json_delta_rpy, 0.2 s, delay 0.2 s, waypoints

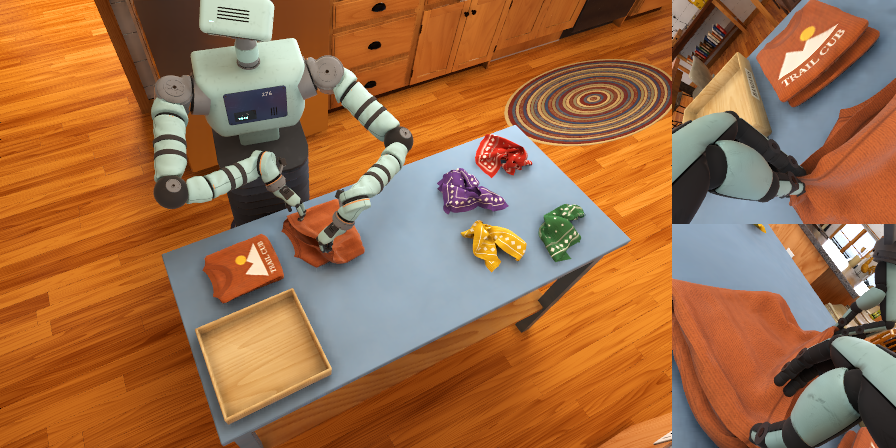R 334 56 904, 7 6 -100, 83 55 9, 37, tips 13 15 105, 18 65 105, 4 65 106. L 505 121 932, -3 9 -100, -35 93 9, 0, tips 12 -35 105, 19 -42 106, 4 -38 104. Base. Camera 1192 -81 2098, -54 18 -82, 27 96 3

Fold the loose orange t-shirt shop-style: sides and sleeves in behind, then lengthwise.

{"right": {"position": {"x": 0.7, "y": 0.9, "z": -4.0}, "rotation": {"roll": -0.9, "pitch": 0.6, "yaw": -0.9}, "grip": 0.47, "thumb": {"thumb_x": 0.1, "thumb_y": -0.3, "thumb_z": 0.0}, "index": {"index_x": 0.0, "index_y": -0.1, "index_z": 0.3}, "middle": {"middle_x": 0.0, "middle_y": -0.3, "middle_z": -0.6}}, "left": {"position": {"x": 0.9, "y": 0.3, "z": 0.8}, "thumb": {"thumb_x": 3.2, "thumb_y": -22.7, "thumb_z": -9.8}, "index": {"index_x": -3.4, "index_y": 15.0, "index_z": -6.8}, "middle": {"middle_x": 0.9, "middle_y": 4.2, "middle_z": -2.1}}, "base": {"forward": 0.2, "left": 0.0, "turn_left": 0.0}}
